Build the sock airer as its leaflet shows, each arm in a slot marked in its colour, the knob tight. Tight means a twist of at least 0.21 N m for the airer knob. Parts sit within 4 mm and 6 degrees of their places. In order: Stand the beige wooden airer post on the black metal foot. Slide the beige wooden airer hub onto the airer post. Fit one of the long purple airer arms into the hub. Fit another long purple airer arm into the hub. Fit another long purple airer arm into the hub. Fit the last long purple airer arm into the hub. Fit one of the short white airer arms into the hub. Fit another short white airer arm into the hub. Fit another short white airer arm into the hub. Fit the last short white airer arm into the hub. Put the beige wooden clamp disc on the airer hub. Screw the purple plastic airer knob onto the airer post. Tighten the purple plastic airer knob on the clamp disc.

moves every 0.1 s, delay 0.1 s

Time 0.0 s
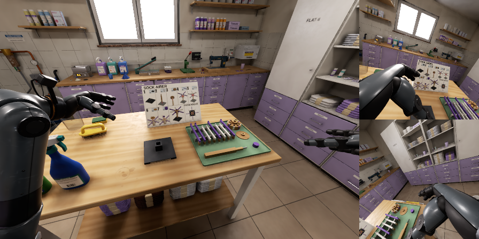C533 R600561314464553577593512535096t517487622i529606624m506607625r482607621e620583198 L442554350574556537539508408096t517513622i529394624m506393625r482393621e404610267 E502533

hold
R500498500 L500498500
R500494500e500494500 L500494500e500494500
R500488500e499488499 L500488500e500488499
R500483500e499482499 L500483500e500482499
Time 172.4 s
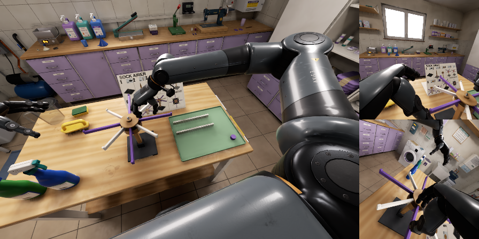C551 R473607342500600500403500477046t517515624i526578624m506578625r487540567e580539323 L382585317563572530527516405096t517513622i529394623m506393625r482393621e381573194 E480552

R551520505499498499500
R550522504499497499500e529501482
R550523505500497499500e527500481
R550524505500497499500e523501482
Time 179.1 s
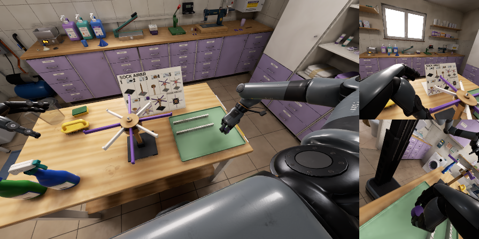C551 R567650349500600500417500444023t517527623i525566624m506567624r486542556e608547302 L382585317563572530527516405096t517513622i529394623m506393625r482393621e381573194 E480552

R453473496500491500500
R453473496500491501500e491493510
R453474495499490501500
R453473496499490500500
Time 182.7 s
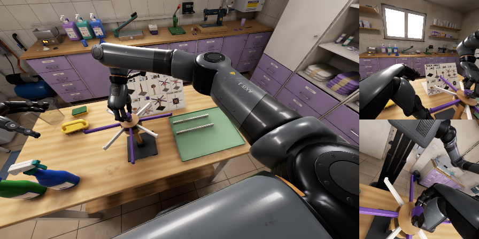C551 R446608340499600499485499401023t517527623i525566624m506567624r486542556e523549325 L382585317563572530527516405096t517513622i529394623m506393625r482393621e381573194 E480552

R500500499
hold
hold
R500501500501500500500
R500503499502500500500
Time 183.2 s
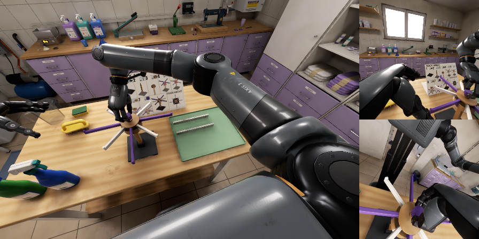C551 R446608340499600499485499401023t517527623i525566624m506567624r486542556e523549326 L382585317563572530527516405096t517513622i529394623m506393625r482393621e381573194 E480552

R500502499502500500500
hold
hold
hold
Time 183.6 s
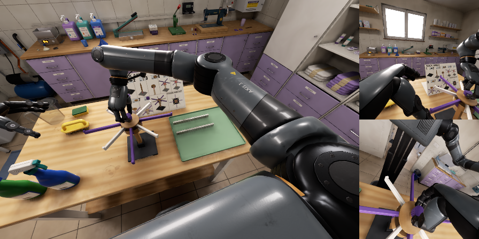C551 R446608340499600502485501401023t517527623i525566624m506567624r486542556e524549326 L382585317563572530527516405096t517513622i529394623m506393625r482393621e381573194 E480552

R500500500499506499500
R500500500498511499500
R500500500498515499500
R500500501499518500500e518496506
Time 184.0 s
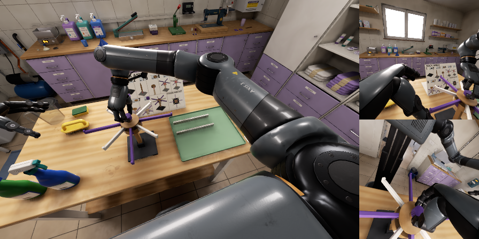C551 R445609340500600499469499405023t517527623i525566624m506567624r486542556e527550327 L382585317563572530527516405096t517513622i529394623m506393625r482393621e381573194 E480552

R500500500500519500500
R501500500500521500500
R500501500500534500500e535491507
R500501500501547500500
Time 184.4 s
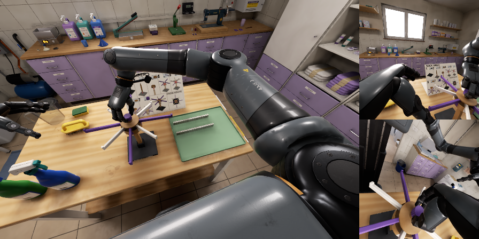C551 R445609340500600500439500421023t517527623i525566624m506567624r486542556e538547330 L382585317563572530527516405096t517513622i529394623m506393625r482393621e381573194 E480552

R501501500500550500500e542474502
R501501500500548500500
R500501500500541500500e514457493
R499501500500532501500
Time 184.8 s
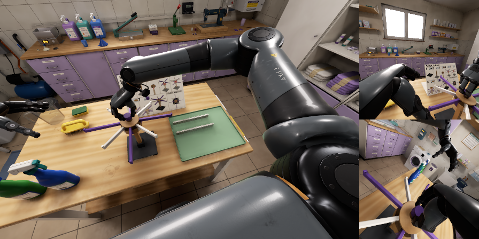C551 R445608340501600500401501483023t517527623i525566624m506567624r486542556e550532329 L382585317563572530527516405096t517513622i529394623m506393625r482393621e381573194 E480552

R499501500500527500500e494458488
R500501500500526500500
R501502500500526499500e496483494
R501502499500529499500e509513505
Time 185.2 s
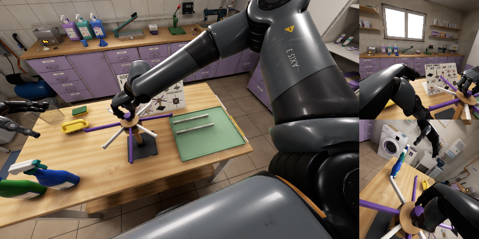C551 R445609340501600500401501517023t517527623i525566624m506567624r486542556e548519325 L382585317563572530527516405096t517513622i529394623m506393625r482393621e381573195 E480552

R500502501500532500500e513531511
R500501503500534501500
R500501502500542500500
R499501501500551500500
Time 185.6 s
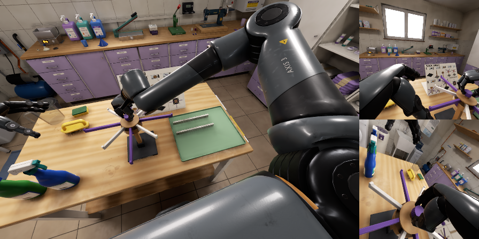C551 R445609339501600499423501564023t517527623i525566624m506567624r486542556e549529328 L382585317563572530527516405096t517513622i529394623m506393625r482393621e381573194 E480552

R498501500500555500500e464506499
R498501500500556499500
R499501501500556499500e451505492
R501501501500555499500
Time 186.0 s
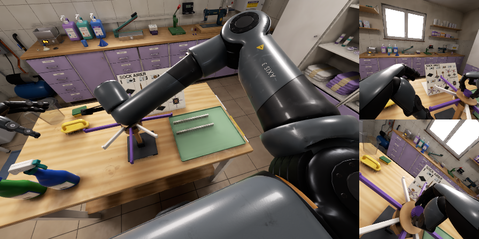C551 R445608340499600499502501600023t517527623i525566624m506567624r486542556e533531327 L382585317563572530527516405096t517513622i529394623m506393625r482393621e381573194 E480552

R502501501500548498500e458505488
R501501500500538498500
R501501499500523499500
Re491500496
